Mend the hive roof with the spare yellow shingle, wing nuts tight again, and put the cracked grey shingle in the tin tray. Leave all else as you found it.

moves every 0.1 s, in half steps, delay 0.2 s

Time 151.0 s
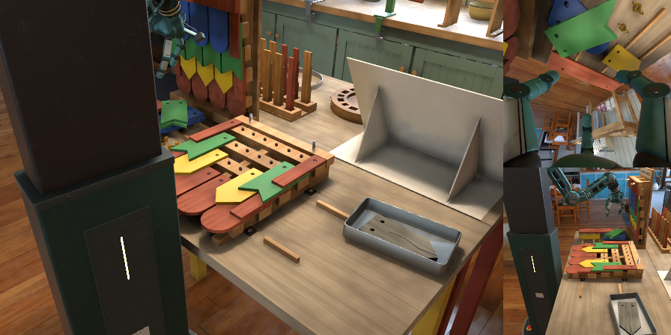C532 R428607557467594505432480429100t500443653i550529653m449530652e413573483

R465518457488532492500
R465518457493534492500
R463518457495536491500
R462516454499536493500
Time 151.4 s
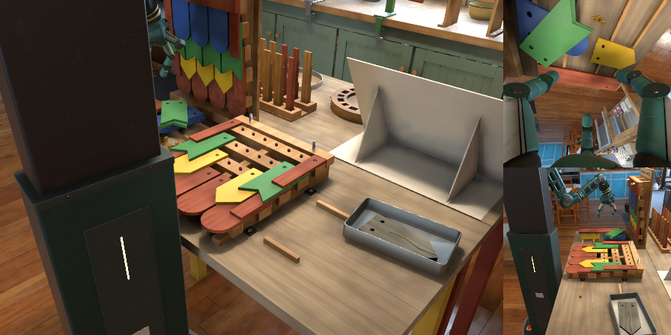C532 R421610548474596505416479450100t500443653i550529653m449530652e407576476

R462518454501536494500
R464518455500536496500
R464518455499536497500
R464518455497536501500
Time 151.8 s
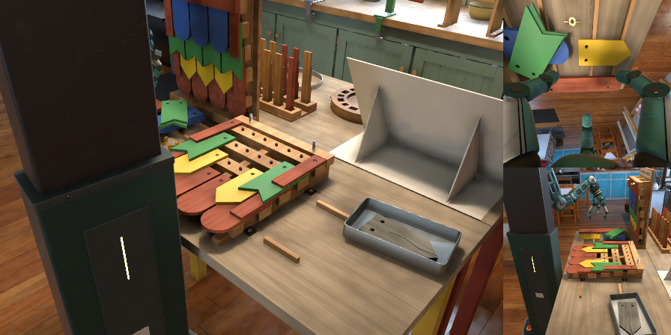C532 R413614538481598511405484475100t500443653i550529653m449530652e402579466

R464520455497536503500
R463524457497536503500
R465532457492534503500
R471550467488528503500
